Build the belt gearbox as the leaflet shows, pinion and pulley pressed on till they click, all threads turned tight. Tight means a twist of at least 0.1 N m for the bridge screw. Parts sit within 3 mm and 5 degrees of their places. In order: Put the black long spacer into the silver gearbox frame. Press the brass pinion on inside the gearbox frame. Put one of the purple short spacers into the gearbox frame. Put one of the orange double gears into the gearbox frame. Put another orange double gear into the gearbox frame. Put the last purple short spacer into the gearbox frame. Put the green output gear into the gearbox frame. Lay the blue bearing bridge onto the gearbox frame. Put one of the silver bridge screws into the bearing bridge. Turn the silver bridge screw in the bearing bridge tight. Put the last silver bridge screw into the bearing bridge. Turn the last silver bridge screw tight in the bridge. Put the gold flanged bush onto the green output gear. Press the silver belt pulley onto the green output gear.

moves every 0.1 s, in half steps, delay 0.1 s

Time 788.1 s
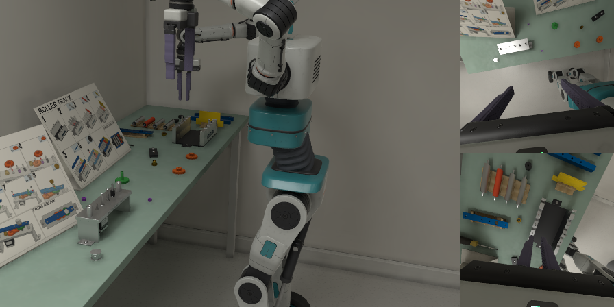C520 R455642802500600500600500494020e528568822 L468579618500600500527500596128e528534578

hold
hold
hold
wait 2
Le513486511
Le526472523
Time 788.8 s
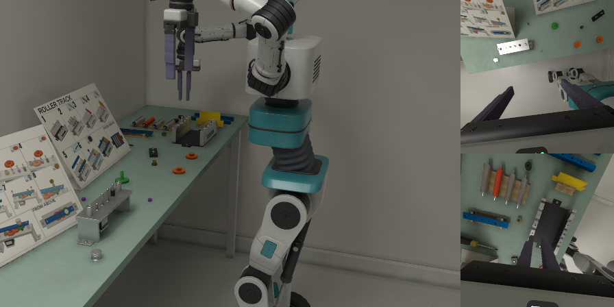C520 R455642802500600500600500494020e528568822 L468579618500600500527500596128e528534577

Le525472525
hold
hold
hold
hold
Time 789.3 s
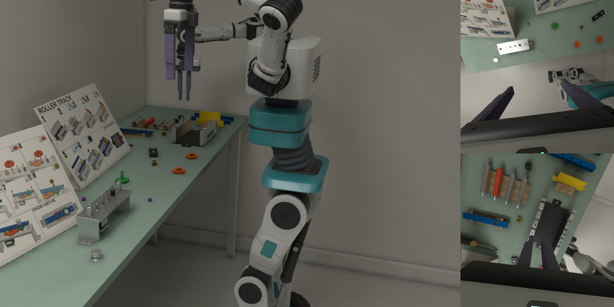C520 R455642802500600500600500494020e528568822 L468579617500600500527500596128e532530581

hold
Le494506493
hold
hold
hold
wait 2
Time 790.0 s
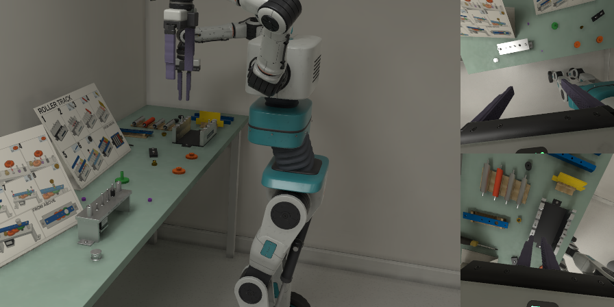C520 R455642802500600500600500494020e527568822 L469579618500600500527500596128e531530580

Le494506493
hold
hold
hold
hold
Le493508495
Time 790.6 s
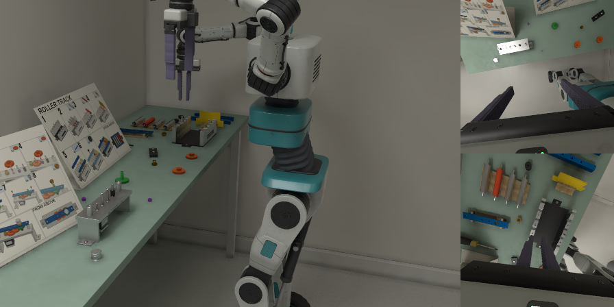C520 R455642802500600500600500494020e527568822 L469579618500600500527500596128e530531580

hold
hold
hold
hold
Le494506493
hold
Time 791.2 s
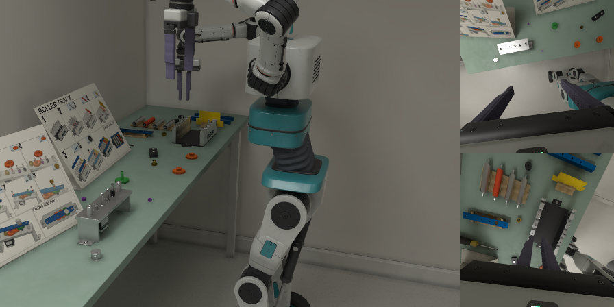C520 R455642802500600500600500494020e528568822 L468579618500600500527500596128e530532579

hold
hold
hold
Le493508495
hold
hold
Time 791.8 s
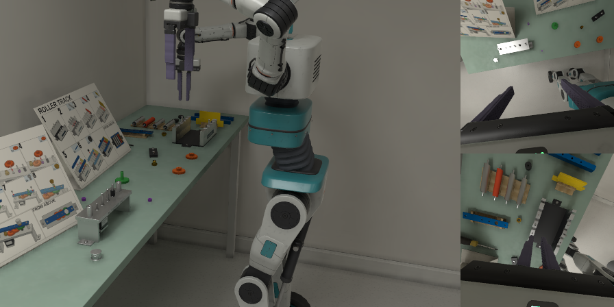C520 R455643802500600500600500494020e527568822 L469579618500600500527500596128e528534578

hold
hold
hold
Le508490507
Le520476521
Le525472525
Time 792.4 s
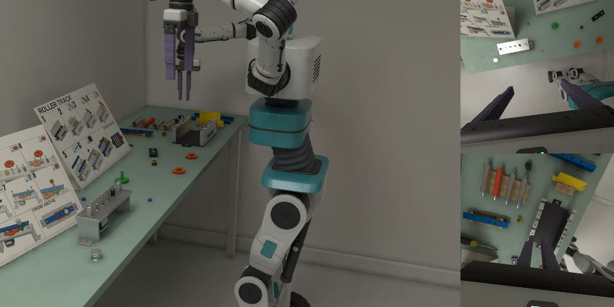C520 R455642802500600500600500494020e527568822 L468579617500600500527500596128e529533578

hold
hold
hold
hold
hold
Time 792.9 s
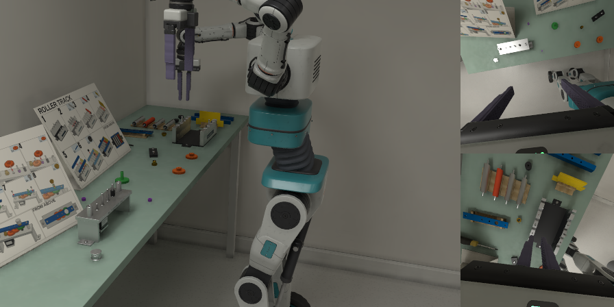C520 R455642802500600500600500494020e527568822 L468579618500600500527500596128e532530581

hold
hold
Le494506493
hold
hold
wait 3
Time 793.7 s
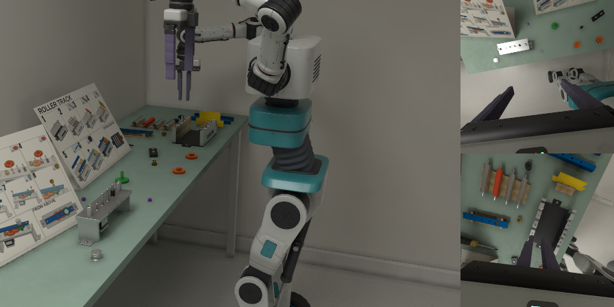C520 R455642802500600500600500494020e527568822 L468579618500600500527500596128e531530580

Le494508493
hold
hold
hold
hold
Le495506496
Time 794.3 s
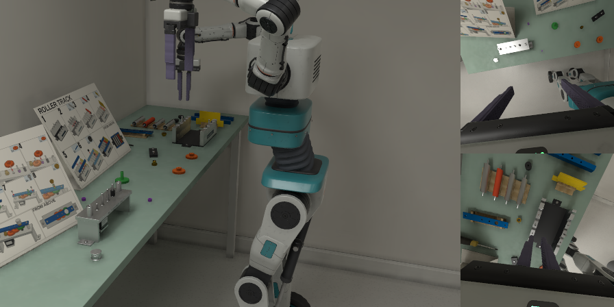C520 R455642802500600500600500494020e527568822 L469579618500600500527500596128e530531580

hold
hold
hold
Le495504496
hold
Le494508493
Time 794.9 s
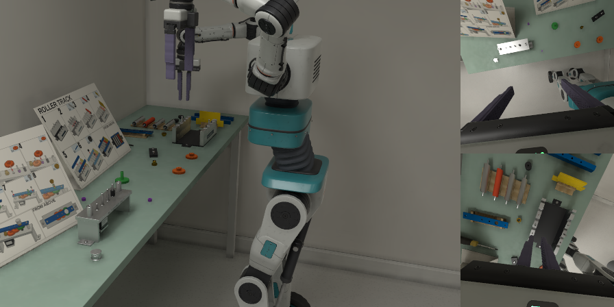C520 R455642802500600500600500494020e528568822 L468578618500600500527500596128e529532579

hold
hold
hold
hold
Le495506496
hold
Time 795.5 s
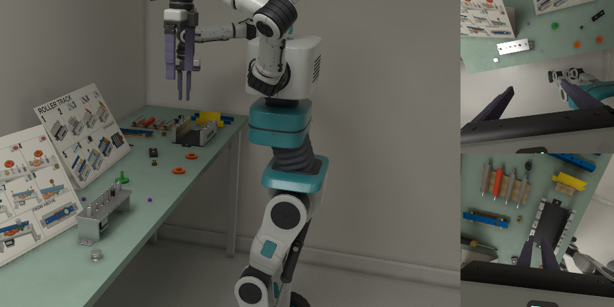C520 R455642802500600500600500494020e527568822 L469579618500600500527500596128e528533578

hold
hold
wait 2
Le514482514
Le527468525
Le524474522
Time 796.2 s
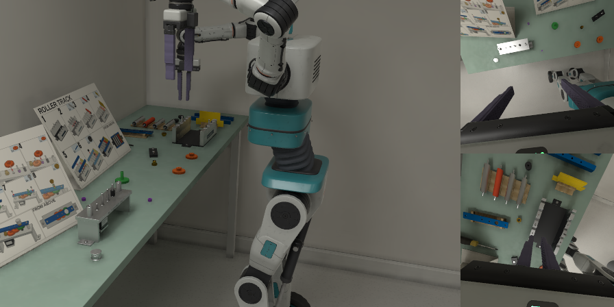C520 R455642802500600500600500494020e528568822 L468579617500600500527500596128e529533579

hold
hold
hold
hold
Le496506494
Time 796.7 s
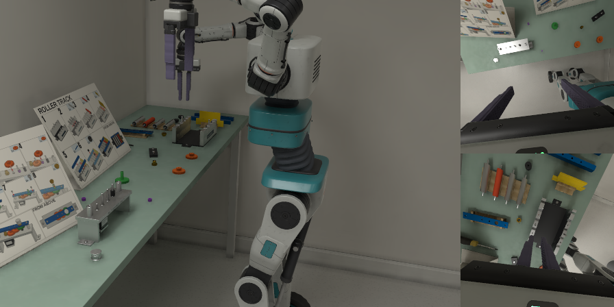C520 R455642802500600500600500494020e527568822 L468579617500600500527500596128e532529581

hold
hold
hold
hold
Le493506495
hold
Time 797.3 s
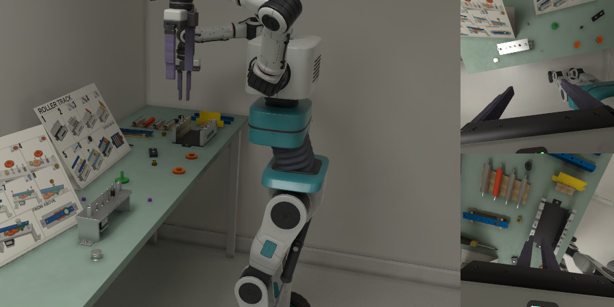C520 R455642802500600500600500494020e527568822 L469579618500600500527500596128e531530581

Le494508493
hold
hold
hold
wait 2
Le494508493
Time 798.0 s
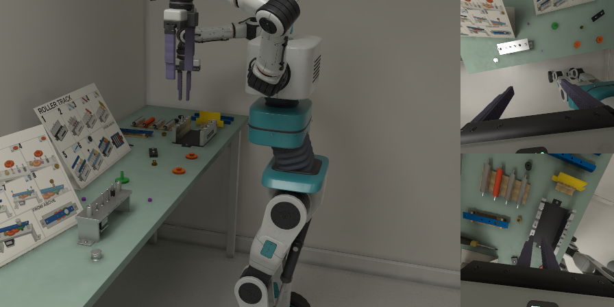C520 R455642802500600500600500494020e528568822 L469579618500600500527500596128e530532579

hold
hold
hold
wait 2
Le493506495
hold
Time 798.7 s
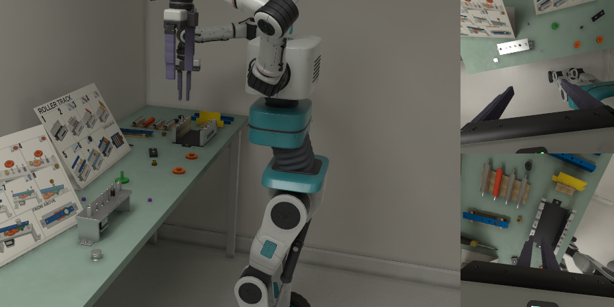C520 R455642802500600500600500494020e528568822 L469579618500600500527500596128e529533579

hold
hold
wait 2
Le493506495
hold
hold
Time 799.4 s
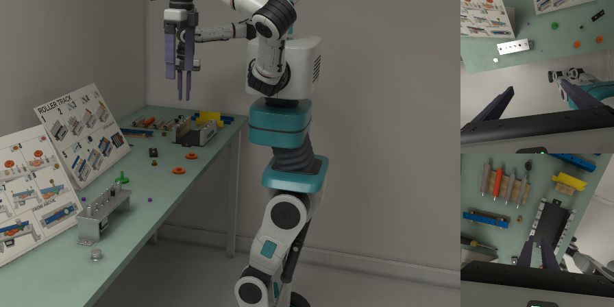C520 R455642802500600500600500494020e527568822 L468578618500600500527500596128e528534577

hold
hold
Le514484514
Le527470525
Le523474524
hold
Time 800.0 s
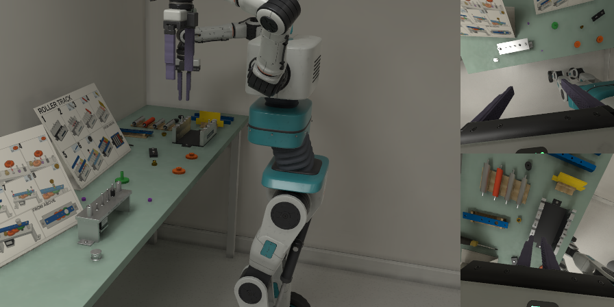C520 R455642802500600500600500494020e527568822 L468579618500600500527500596128e531531580

hold
hold
hold
hold
Le494506493
hold
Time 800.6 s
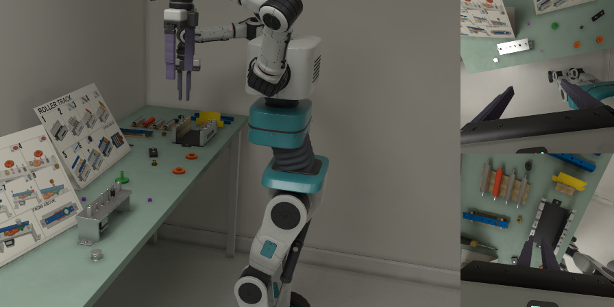C520 R455642802500600500600500494020e528568822 L469579618500600500527500596128e532530581

hold
hold
hold
hold
Le494508493
hold
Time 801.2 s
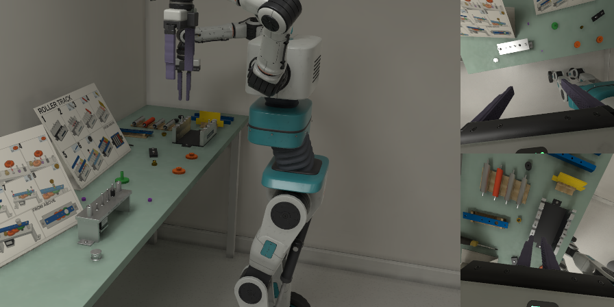C520 R455642802500600500600500494020e527568822 L469579618500600500527500596128e531530581

hold
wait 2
Le495504496
hold
Le494508493
hold
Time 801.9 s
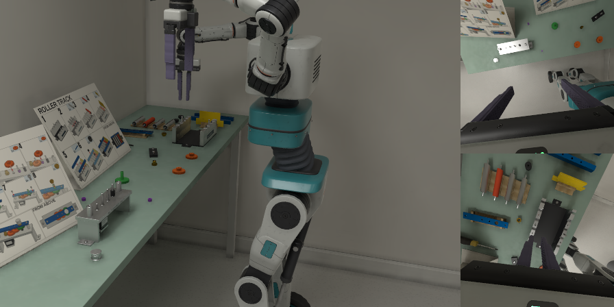C520 R455642802500600500600500494020e528568822 L468579617500600500527500596128e530532579

hold
hold
hold
Le495506496
hold
hold
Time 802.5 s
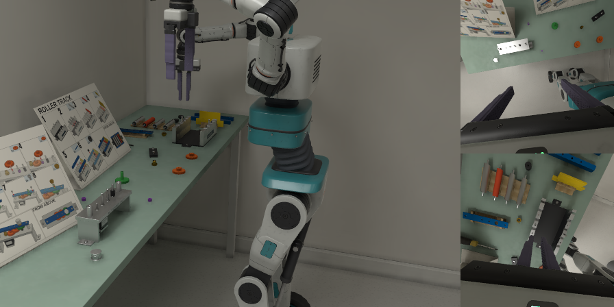C520 R455643802500600500600500494020e528568822 L469579618500600500527500596128e529533578

hold
hold
hold
Le494506493
hold
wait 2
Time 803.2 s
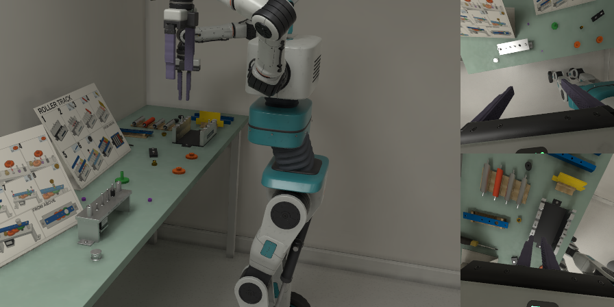C520 R455642802500600500600500494020e527568822 L468578618500600500527500596128e528534577

hold
hold
Le512484513
Le525470525
Le523474524
hold
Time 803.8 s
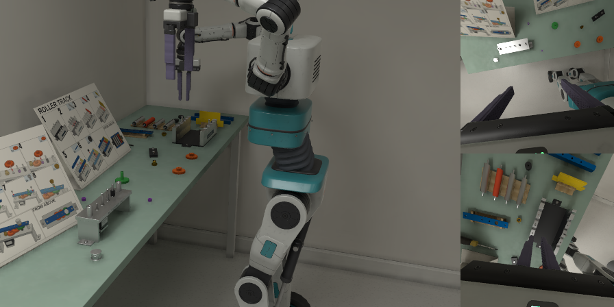C520 R455642802500600500600500494020e527568822 L468579618500600500527500596128e530531580

hold
hold
hold
hold
Le494506493
hold
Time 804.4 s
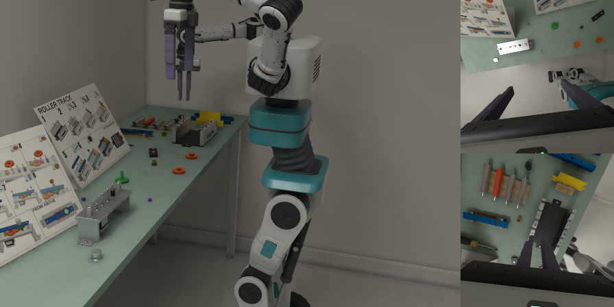C520 R455642802500600500600500494020e528568822 L469579618500600500527500596128e532530581

hold
hold
hold
hold
Le494508493
hold
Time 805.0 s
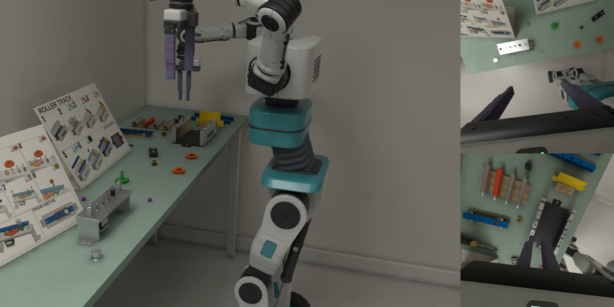C520 R455642802500600500600500494020e527568822 L469579618500600500527500596128e531530580

hold
hold
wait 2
Le492508493
hold
hold
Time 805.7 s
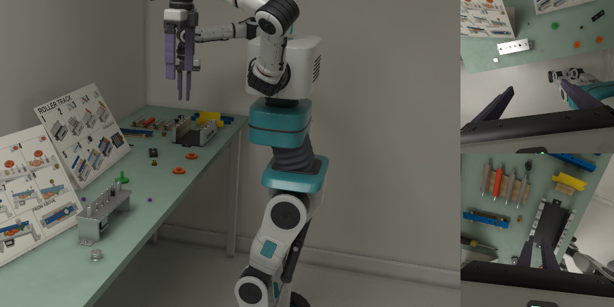C520 R455642802500600500600500494020e527568822 L468579618500600500527500596128e530532579

hold
hold
hold
Le493508495
hold
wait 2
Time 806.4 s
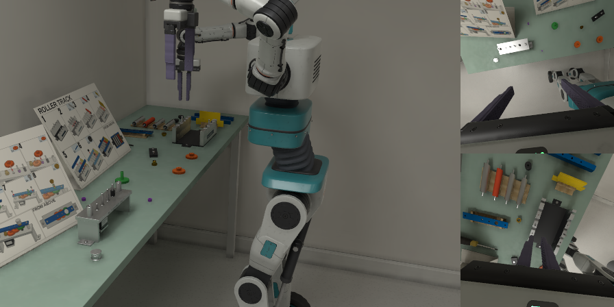C520 R455643802500600500600500494020e528568822 L469579618500600500527500596128e529533578

hold
hold
Le495506496
hold
hold
hold
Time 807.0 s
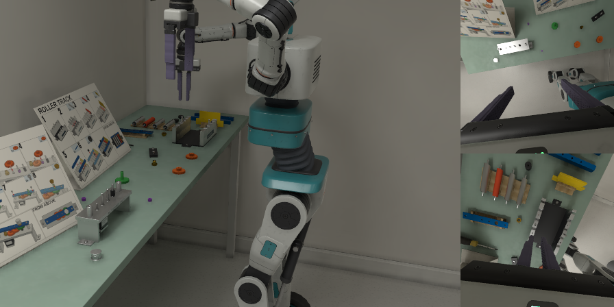C520 R455642802500600500600500494020e528569822 L468579618500600500527500596128e528534578

hold
Le503494503
Le516480515
Le525470525
Le520478521
hold
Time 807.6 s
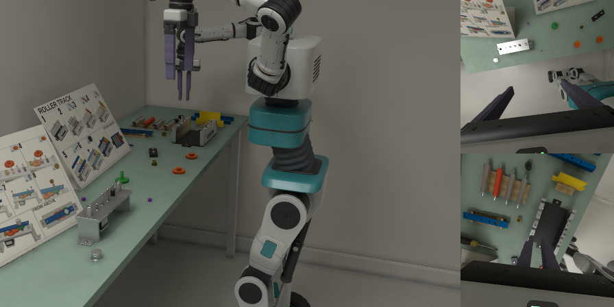C520 R455642802500600500600500494020e527568822 L469579618500600500527500596128e531530580

hold
hold
hold
Le496506494
hold
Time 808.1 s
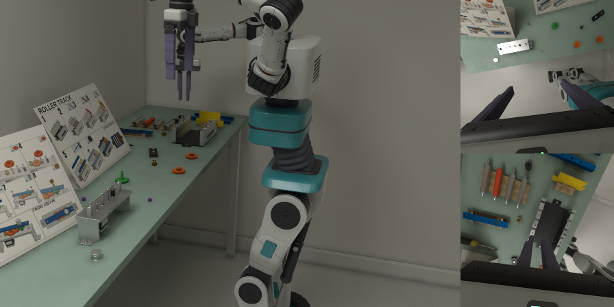C520 R455642802500600500600500494020e527568822 L469578618500600500527500596128e532529582

hold
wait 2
Le495504496
hold
Le492508493
hold
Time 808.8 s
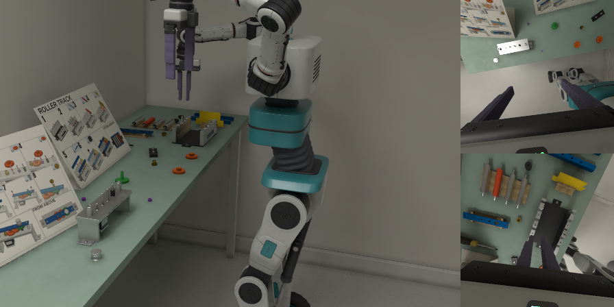C520 R455642802500600500600500494020e528568822 L468579618500600500527500596128e531531580

hold
hold
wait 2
Le494508493
hold
hold
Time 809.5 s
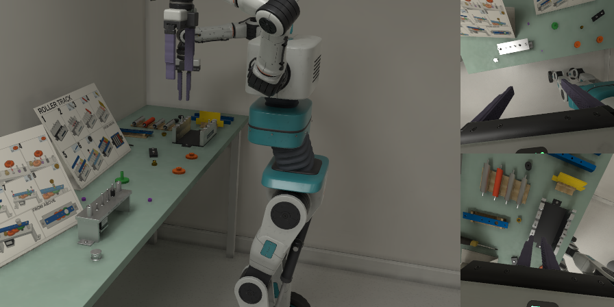C520 R455642802500600500600500494020e527568822 L469579618500600500527500596128e530532579

hold
hold
hold
Le493506495
hold
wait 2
